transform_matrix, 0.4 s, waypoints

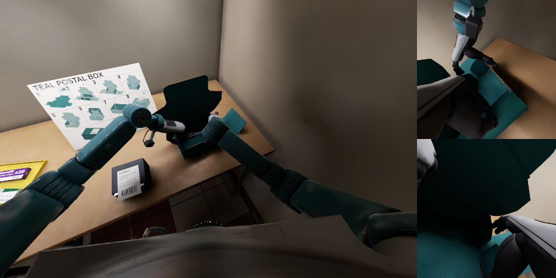R 536 -71 901, 17 -3 -99, 96 -20 17, 96, tips 15 -24 116, 21 122 114, 4 119 116. L 489 87 907, 0 2 -100, -39 92 2, 0, tips 16 -34 122, 18 -54 121, 7 -44 66. Base. Head -6 54. Camera 119 -7 1416, 59 -6 -81, -10 -99 0
right matrix: 0.206 0.964 0.168 0.536 0.978 -0.204 -0.030 -0.071 0.005 0.171 -0.985 0.901; gripper: 0.096; thumb: 0.015 -0.024 0.116; index: 0.021 0.122 0.114; middle: 0.004 0.119 0.116
left matrix: -0.919 -0.393 0.001 0.489 -0.393 0.919 0.018 0.087 -0.008 0.016 -1.000 0.907; gripper: 0.000; thumb: 0.016 -0.034 0.122; index: 0.018 -0.054 0.121; middle: 0.007 -0.044 0.066
base: 0.000 0.000 0.000
head: -0.101 0.941

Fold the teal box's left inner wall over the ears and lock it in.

right matrix: 0.207 0.967 0.148 0.535 0.978 -0.205 -0.030 -0.071 0.001 0.151 -0.989 0.897; thumb: 0.015 -0.027 0.115; index: 0.021 0.119 0.115; middle: 0.004 0.121 0.116
left matrix: -0.922 -0.385 0.033 0.486 -0.387 0.920 -0.068 0.093 -0.005 -0.076 -0.997 0.899; thumb: 0.019 -0.063 0.108; index: 0.022 -0.031 0.108; middle: 0.007 -0.044 0.063
